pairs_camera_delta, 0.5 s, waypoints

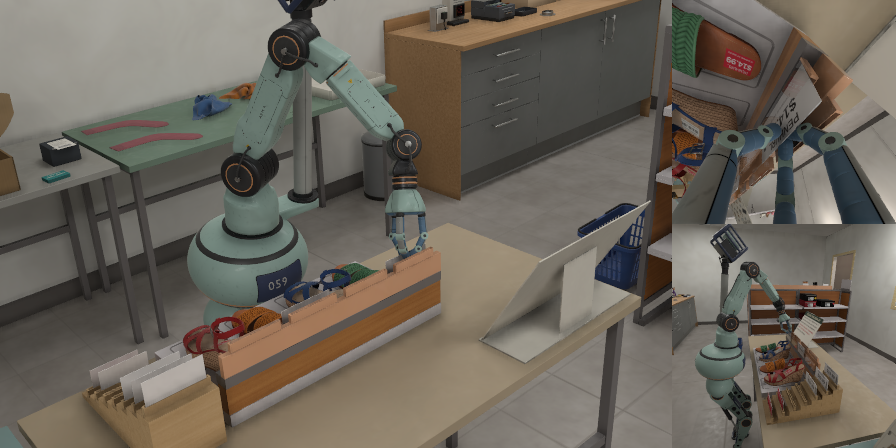R 166 68 1870, 3 100 0, 58 -2 -82, 7, tips 0 -12 146, 8 6 147, -9 7 146. Base. Camera 1049, -6 -90 -42

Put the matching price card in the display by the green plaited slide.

position x=-6 y=-20 z=-10 grip=+15 thumb thumb_x=+0 thumb_y=-5 thumb_z=+0 index index_x=+10 index_y=+5 index_z=+0 middle middle_x=-8 middle_y=+2 middle_z=+0 | base forward=+0 left=+0 turn_left=+0.0
